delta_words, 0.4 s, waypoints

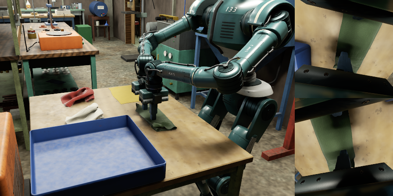R -3 485 1109, 0 100 1, -91 1 -41, 0. L 32 486 1006, 0 100 0, 92 0 38, 0. Base. Camera 518, 1 37 93, 100 -2 0

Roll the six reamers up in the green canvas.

R down 4 L down 4 open 1 B500500500
